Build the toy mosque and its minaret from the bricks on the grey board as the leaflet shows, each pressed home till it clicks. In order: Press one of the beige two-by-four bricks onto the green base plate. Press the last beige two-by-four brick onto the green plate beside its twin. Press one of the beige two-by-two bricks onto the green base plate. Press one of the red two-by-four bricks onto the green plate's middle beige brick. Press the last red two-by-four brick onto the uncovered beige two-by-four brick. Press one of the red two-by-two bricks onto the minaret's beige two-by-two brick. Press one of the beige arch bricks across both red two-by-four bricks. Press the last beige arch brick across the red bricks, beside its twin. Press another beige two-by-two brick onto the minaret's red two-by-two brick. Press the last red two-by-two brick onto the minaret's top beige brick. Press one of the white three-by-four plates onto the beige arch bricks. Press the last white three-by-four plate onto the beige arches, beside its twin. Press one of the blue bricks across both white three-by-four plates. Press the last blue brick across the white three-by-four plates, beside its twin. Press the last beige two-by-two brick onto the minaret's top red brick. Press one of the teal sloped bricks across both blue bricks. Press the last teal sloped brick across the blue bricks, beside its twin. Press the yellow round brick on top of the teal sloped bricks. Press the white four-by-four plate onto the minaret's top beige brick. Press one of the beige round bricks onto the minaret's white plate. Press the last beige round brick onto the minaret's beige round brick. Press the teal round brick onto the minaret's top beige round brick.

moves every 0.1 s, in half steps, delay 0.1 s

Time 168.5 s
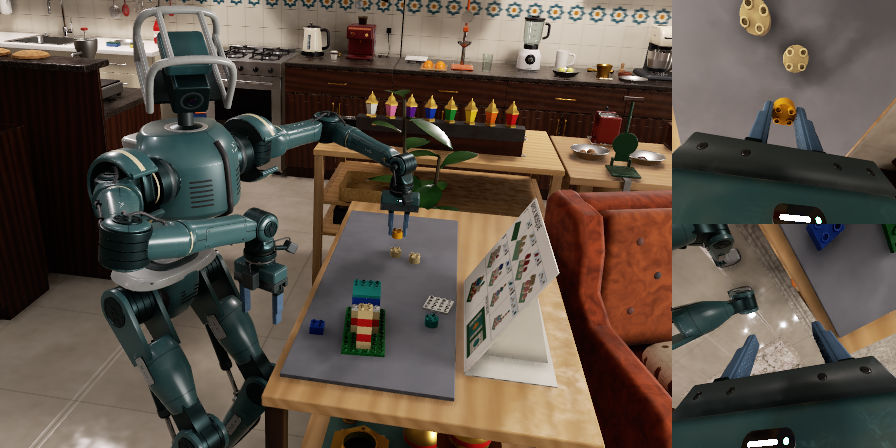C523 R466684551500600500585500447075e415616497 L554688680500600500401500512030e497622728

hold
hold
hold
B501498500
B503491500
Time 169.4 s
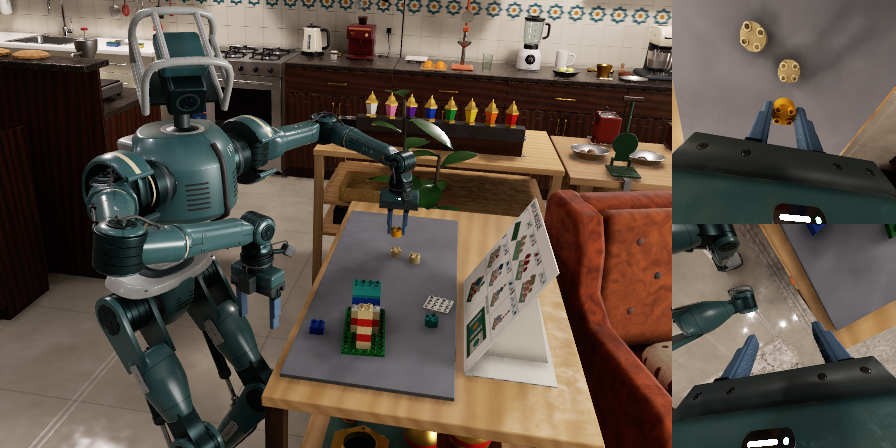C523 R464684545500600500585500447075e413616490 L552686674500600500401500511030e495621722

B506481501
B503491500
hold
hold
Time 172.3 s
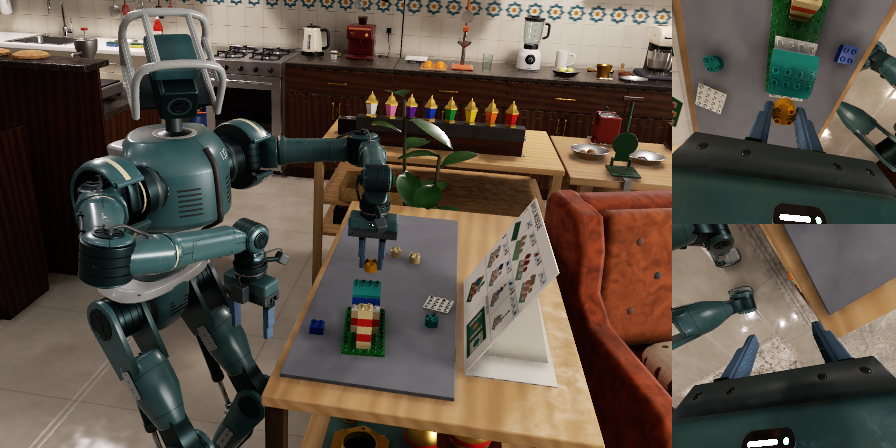C523 R462684537500600500585500447075e411616482 L527665577500600500401500514030e523616652

L492504473
hold
hold
hold
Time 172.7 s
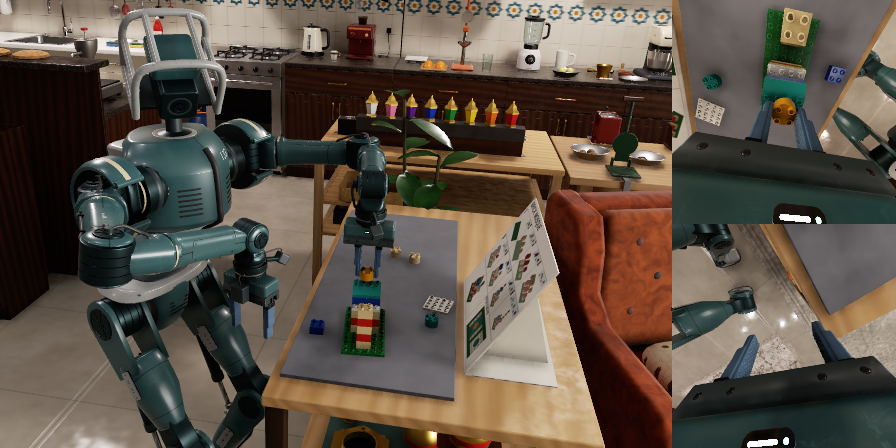C523 R462684537500600500585500447075e411616482 L525666570500600500401500514030e523617645

hold
L501514499
L501524499
L504520501
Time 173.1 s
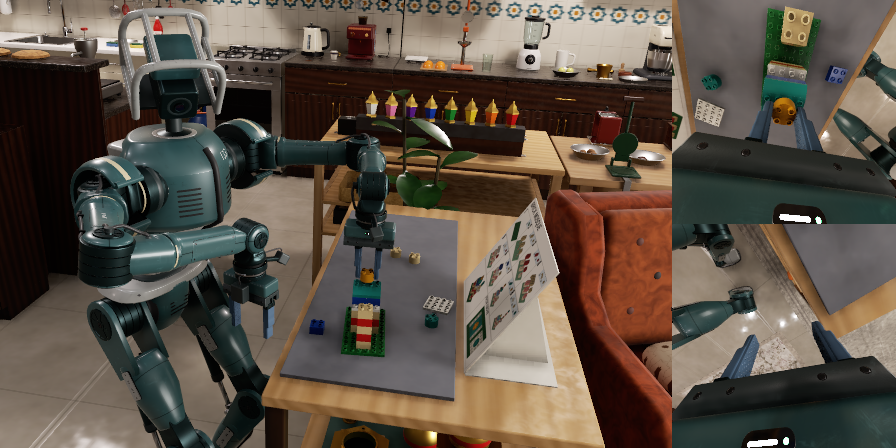C523 R462684537500600500585500447075e411616482 L525668570500600500401500514030e523617645

L504506504
L502502504
L497498503
L497498500
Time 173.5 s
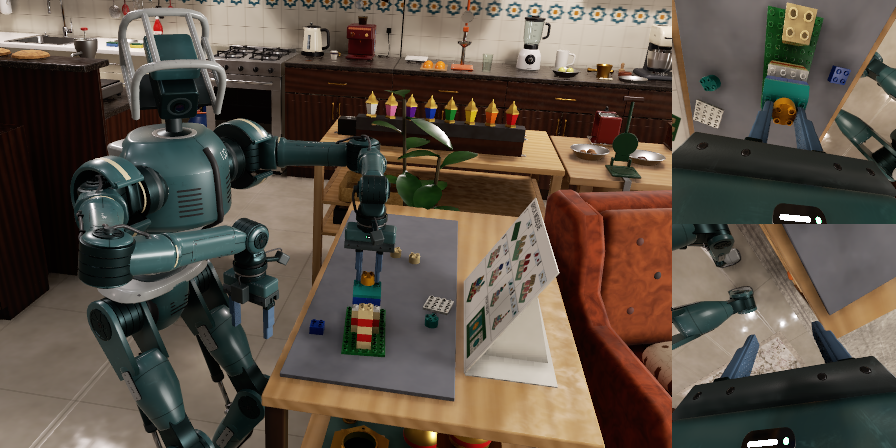C523 R462684537500600500585500447075e411616482 L525669570500600500401500514030e523618646

L500502497
L500516497
L500530497
L500532497
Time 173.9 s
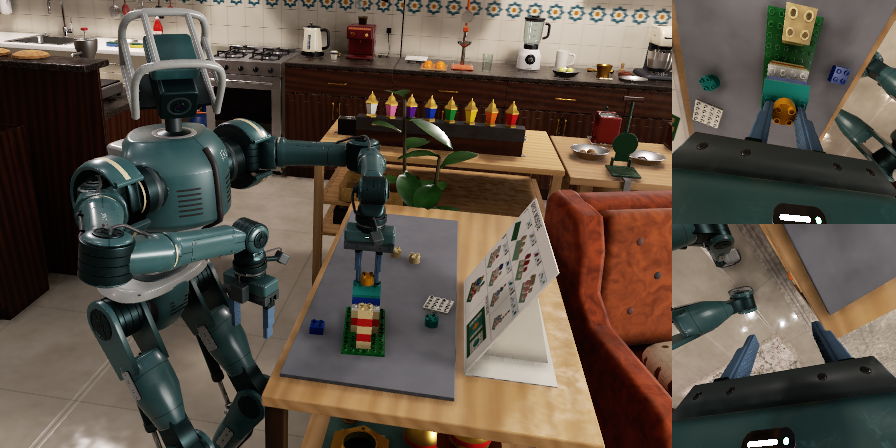C523 R462684537500600500585500447075e411616482 L525670571500600500401500514030e523618646

hold
hold
hold
L500514500
L500502500500500500513
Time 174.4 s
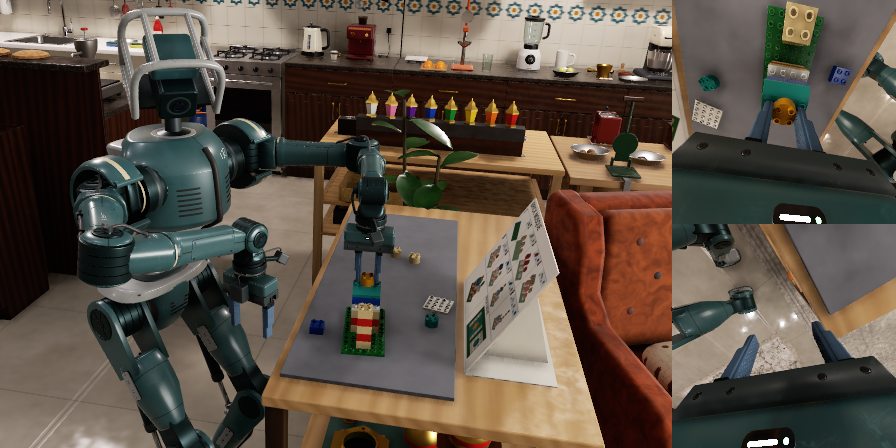C523 R462684537500600500585500447075e411616482 L525670571500600500401500514030e523619646

L499500499
hold
L500498500
L500494500
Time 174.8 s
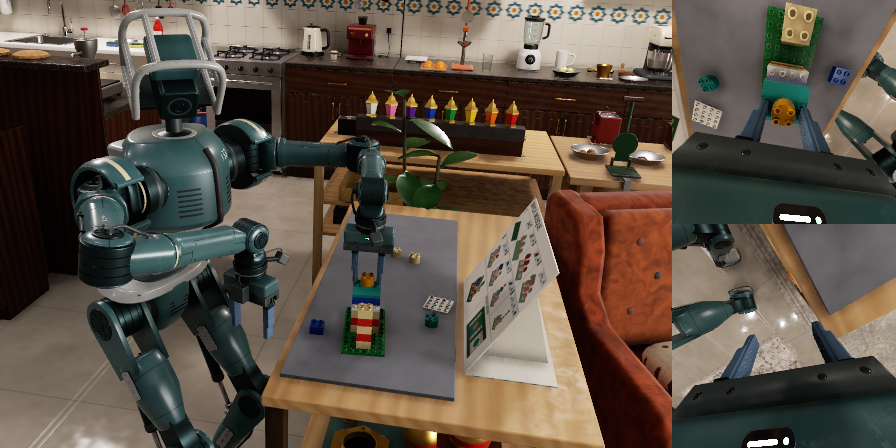C523 R462684537500600500585500447075e411616482 L525670570500600500401500514043e523619646

L501468501
L504442501
L523440510500504500500
L548456522500508500535
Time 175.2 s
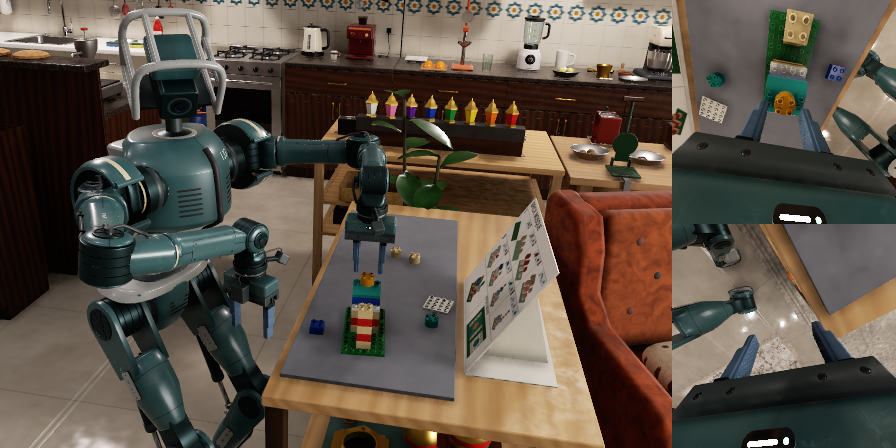C523 R462684537500600500585500447075e411616482 L526662571500600500401500514043e523616646

L571486535501512501500
L585510540500514500500
L592526544500516500500
L591532546500516500500
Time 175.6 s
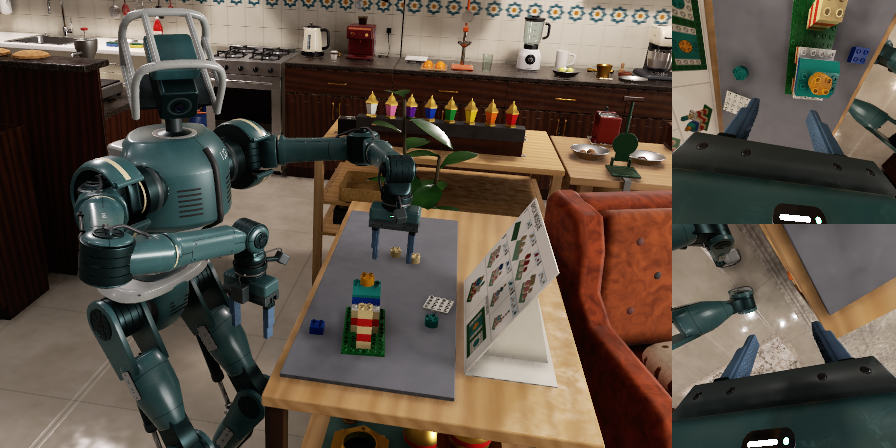C523 R462684537500600500585500447075e411616482 L542660578500600500403500523071e523614650

L588538543500516500500
L587544542501514499500
L582552540501514499500
L574558535499514499500
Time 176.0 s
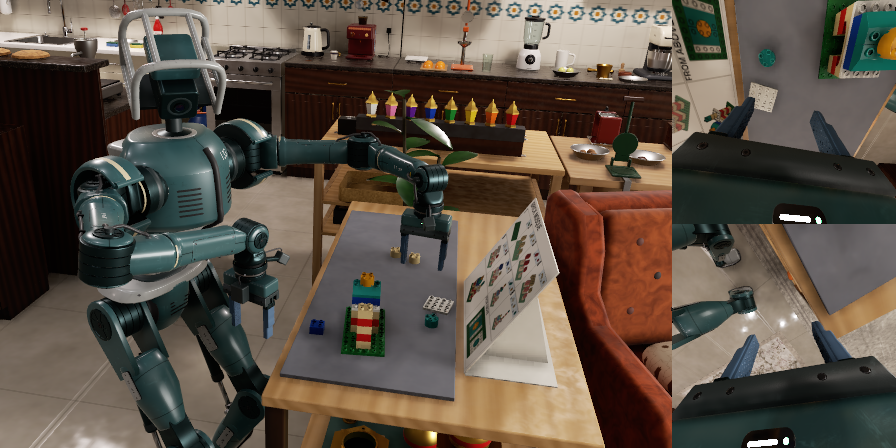C523 R462684537500600500585500447075e411616482 L561668588499600500406499534078e523618653

L559568527499510499500
L543576521501508499500
L523568510
L507552504
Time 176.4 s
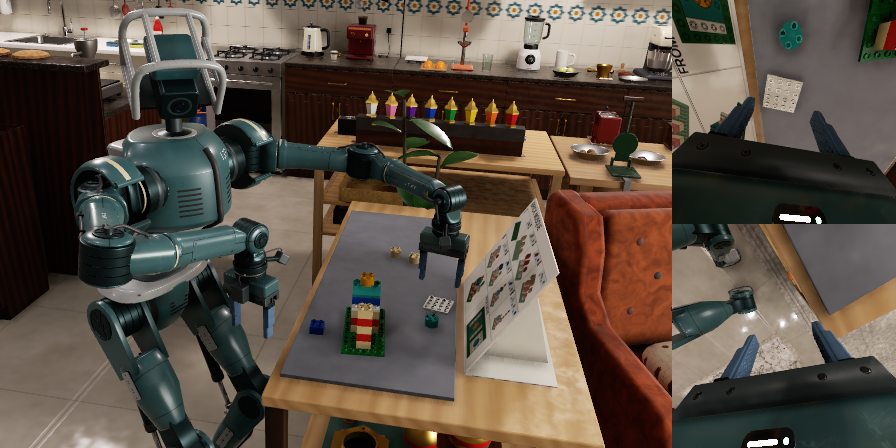C523 R462684537500600500585500447075e411616482 L572683593499600500409499541078e523624651

L500528500
hold
hold
hold
hold
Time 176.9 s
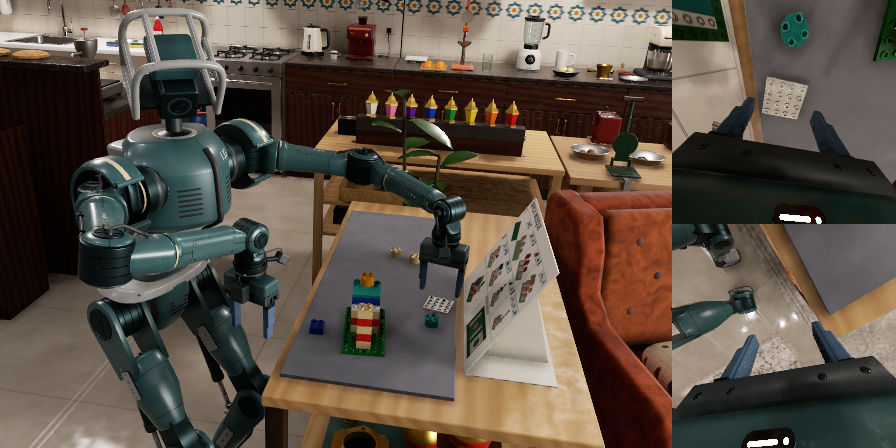C523 R462684537500600500585500447075e411616482 L572688594500600500409500541078e523628650

L500518500
L500536500
L500544500
L500538500
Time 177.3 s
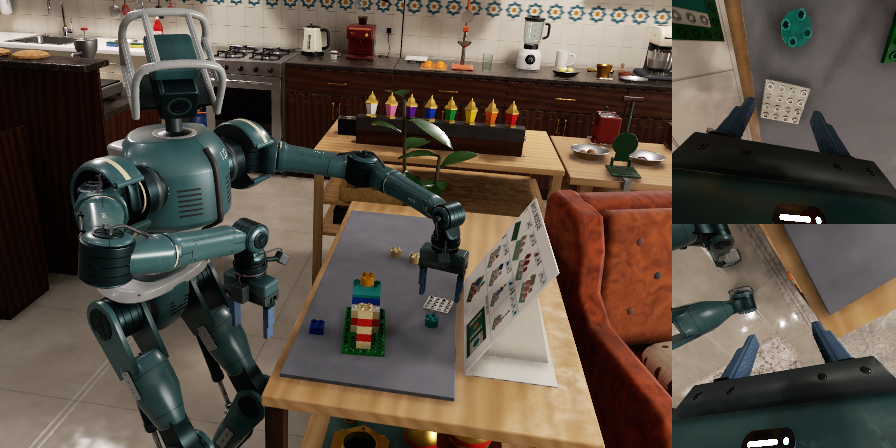C523 R462684537500600500585500447075e411616482 L572693594500600500409500541078e523629650

L500526500
L499514499
L499506499
L500502500
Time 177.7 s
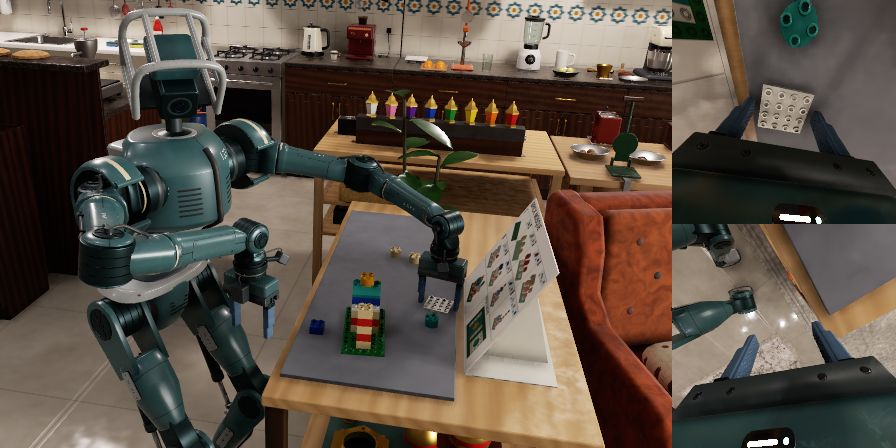C523 R462684537500600500585500447075e411616482 L572698593500600500409500541078e522632649

hold
L500500500500500500474
hold
hold
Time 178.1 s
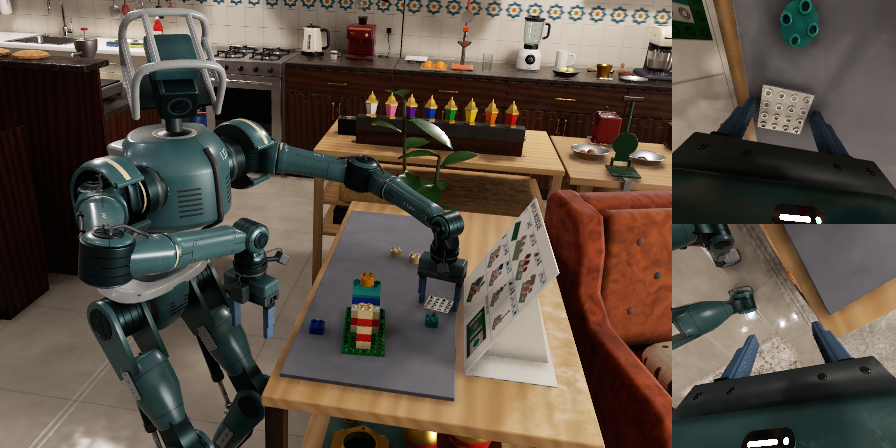C523 R462684537500600500585500447075e411616482 L572698593500600500409500541071e522632649

hold
hold
hold
L500494500
L497468497
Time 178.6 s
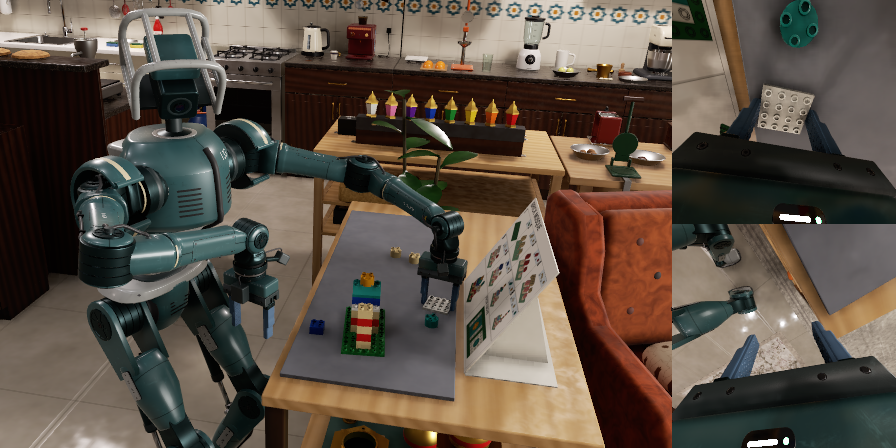C523 R462684537500600500585500447075e411616482 L572698593500600500409500541063e522632649

L493440490500498500500
L479422478500496500500
L466414469500494500500
L454420458500490500500
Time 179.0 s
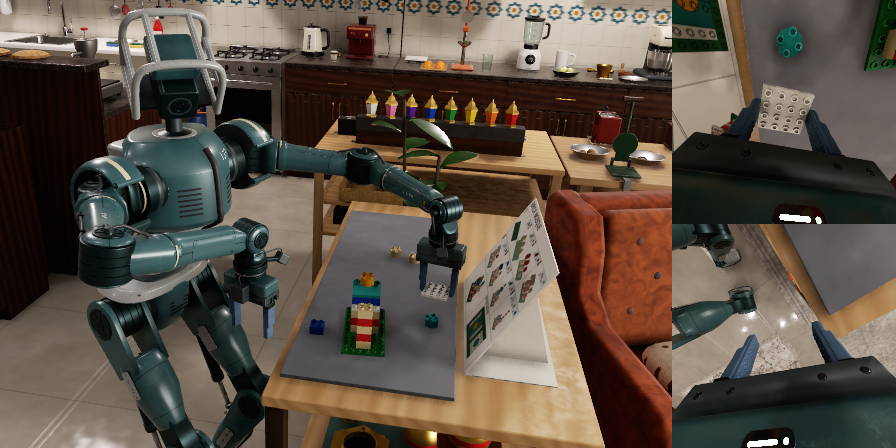C523 R462684537500600500585500447075e411616482 L569685590500600500408500539063e523627650

L447428448500488500500e501462484
L440440442500488500500
L435448438499488501500
L432456435499488501500
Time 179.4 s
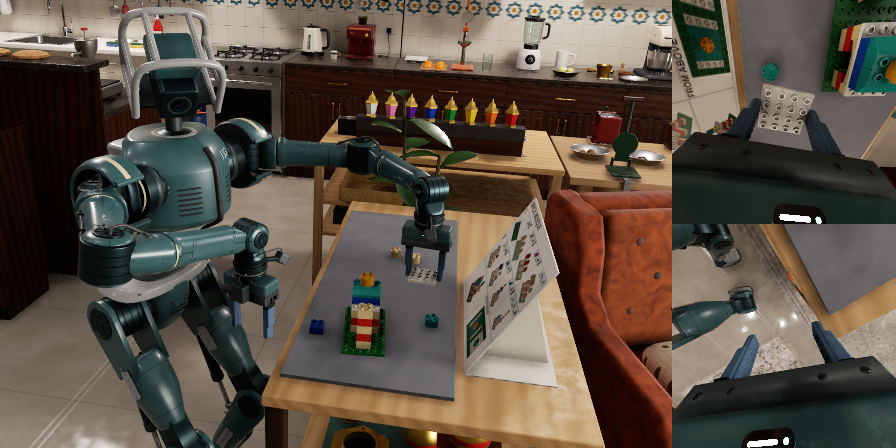C523 R462684537500600500585500447075e411616482 L557670579501600500405501531063e523619647

L429462432500486500500
L429470432501486501500
L426476429500486500500
L426484429500486500500
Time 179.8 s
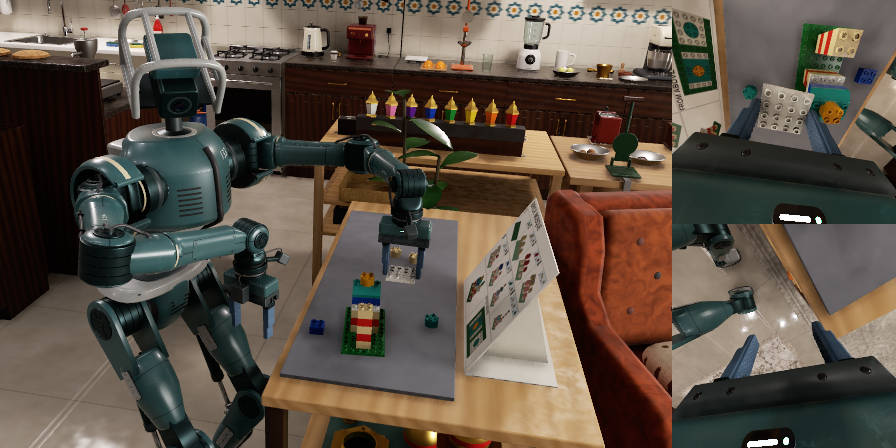C523 R462684537500600500585500447075e411616482 L542662564500600500402500521063e522616638

L425494428499486501500
L431510433499486501500
L440526444499488501500
L460538463500492500500
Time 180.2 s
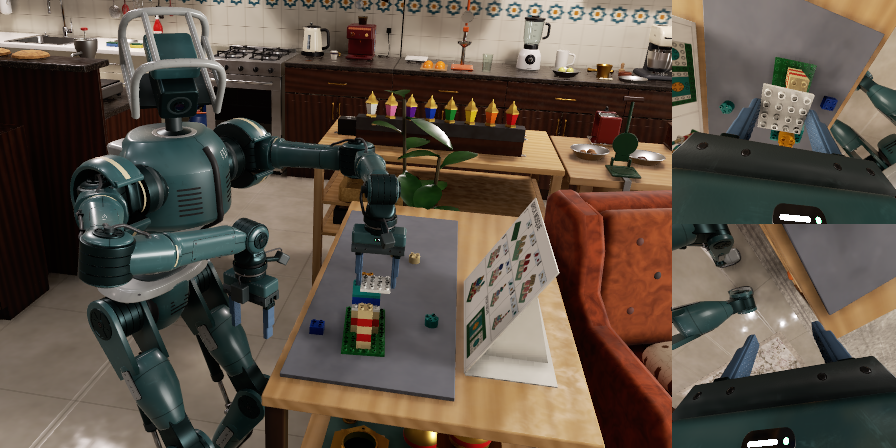C523 R462684537500600500585500447075e411616482 L527662550500600500401500511063e518615626

L481540482
L496526496
hold
hold
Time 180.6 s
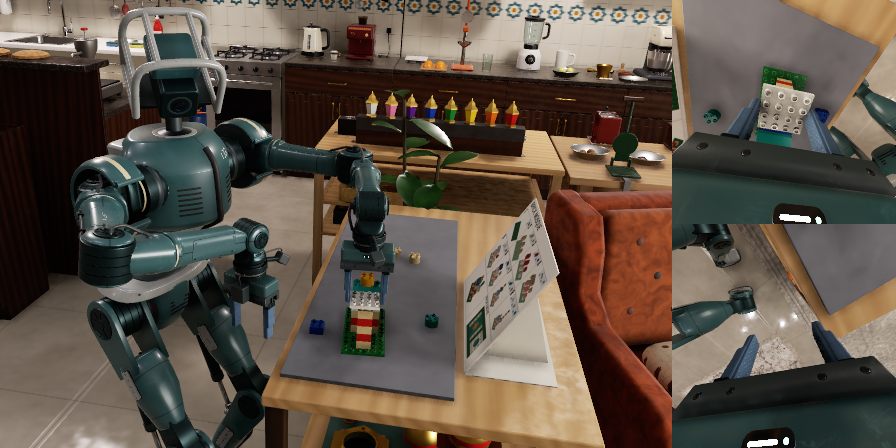C523 R462684537500600500585500447075e411616482 L523669546500600500400500508063e517618621

hold
L501510499
L501520499
L503518500
L506506503
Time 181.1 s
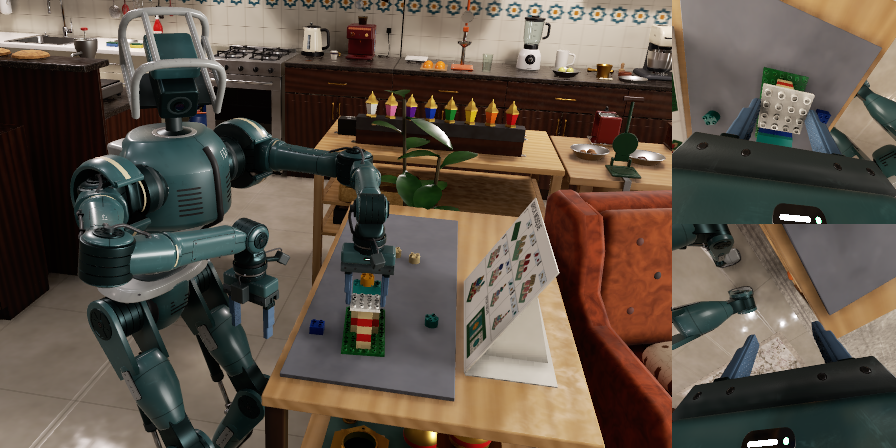C523 R462684537500600500585500447075e411616482 L523671546500600500400500508063e517619621

L502502504
L497498503
L497500500
L500502497
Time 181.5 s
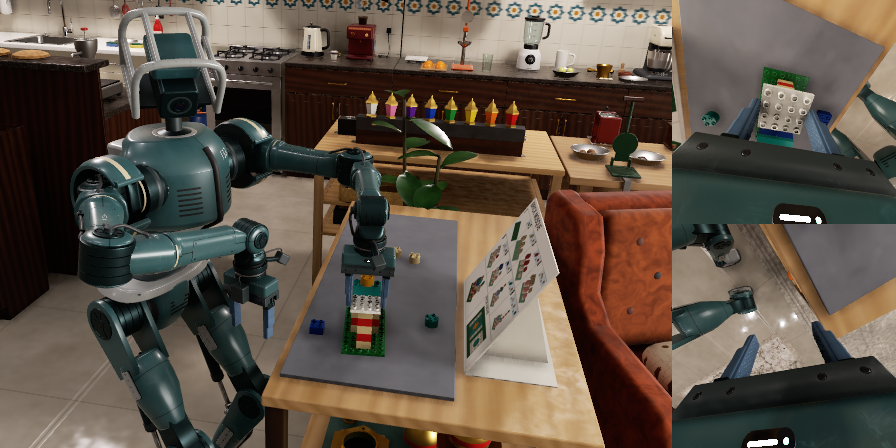C523 R462684537500600500585500447075e411616482 L523672547500600500400500508063e517620622

L500518497
L500532500
L500530500
hold
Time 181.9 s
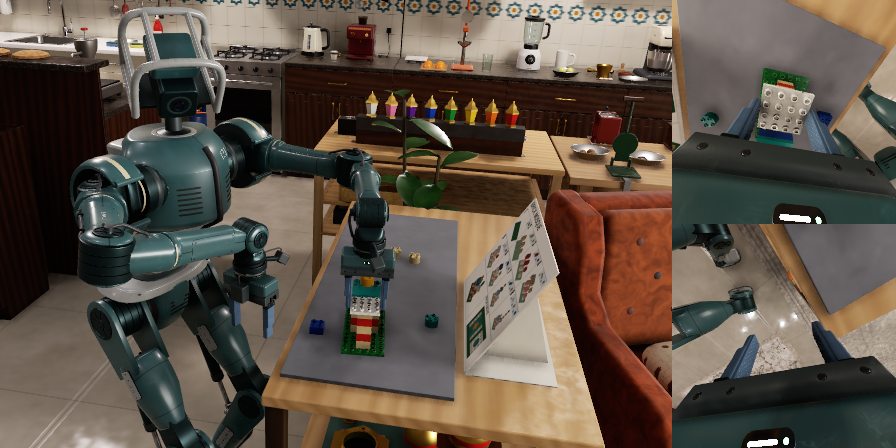C523 R462684537500600500585500447075e411616482 L523673546500600500400500508063e517620622

L500528500
hold
L500526500
L500514500
L500504500501500501512
L500500500
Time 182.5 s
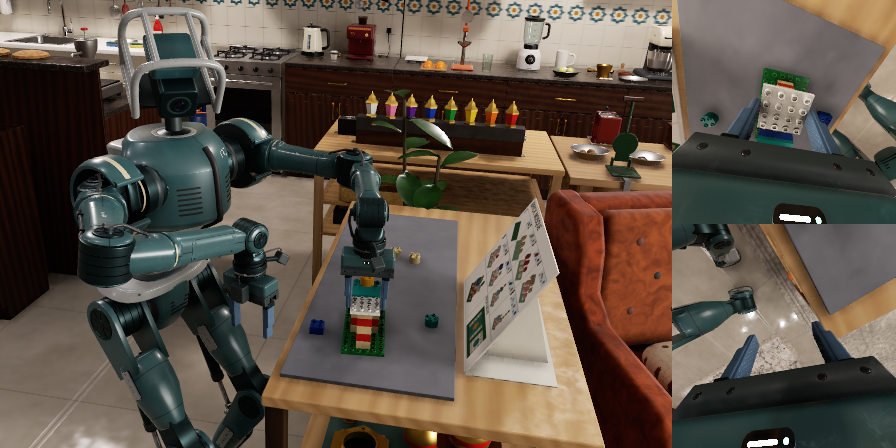C523 R462684537500600500585500447075e411616482 L523673546500600500400500508064e517620622

hold
hold
L500494500
L500466500
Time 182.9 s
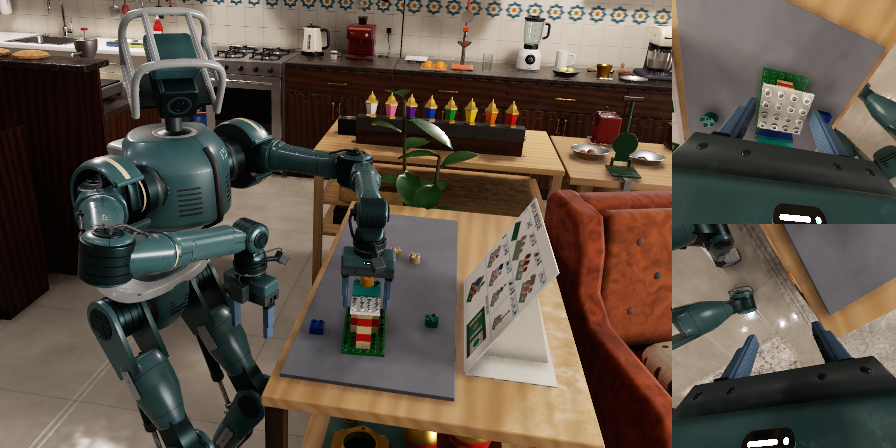C523 R462684537500600500585500447075e411616482 L523672546500600500400500508075e517620621

L503438508500496500500
L517442543499484499500
L533466582500470500472
L540488605500462500500
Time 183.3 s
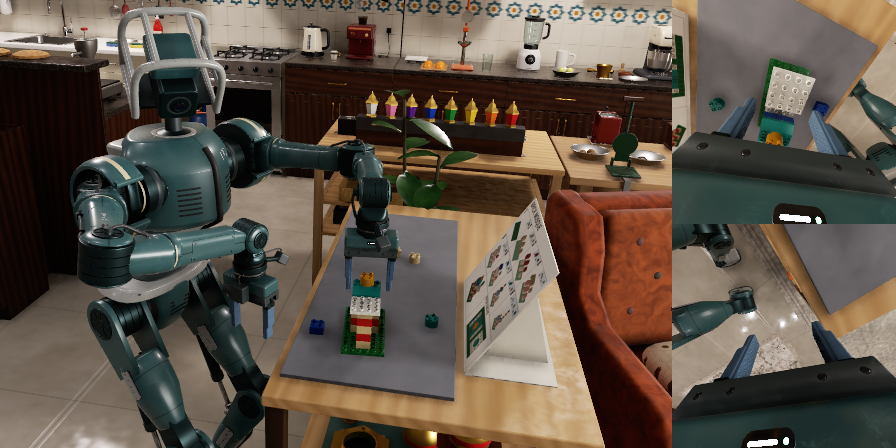C523 R462684537500600500585500447075e411616482 L525662553500600500400500500074e518616625

L538498606500460500500
L538502606501460501500e513496604
L540504605501462501500
L540506605501462501500
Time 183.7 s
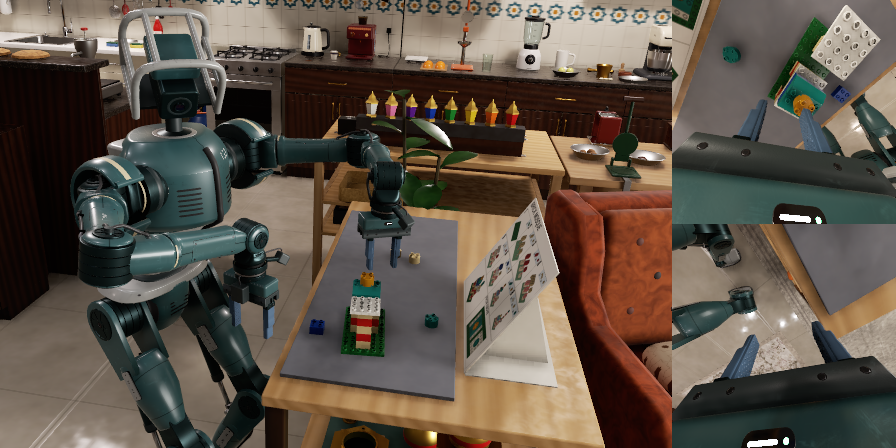C523 R462684537500600500585500447075e411616482 L534662575500600500404500471047e523615647

L538508606500460500500
L538510606500460500500
L540512605503462500500
L540514605503462500500
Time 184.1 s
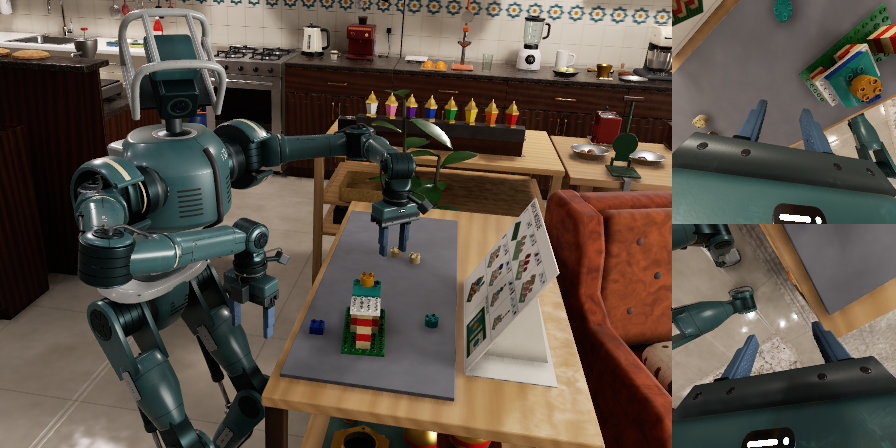C523 R462684537500600500585500447075e411616482 L543663598500600499417500444047e522616668

L540516605501460501500
L540518605500460500500
L540520605500462500500
L540522605501462499500
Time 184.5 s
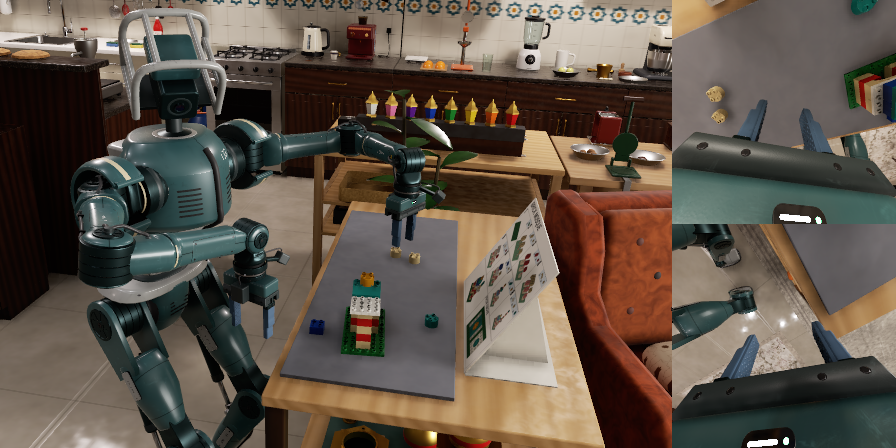C523 R462684537500600500585500447075e411616482 L551667621500600500436500423047e516619685

L540526605501462499500
L538530600500462500500
L535538598500464500500e472504542
L533550588500468500500e477504531
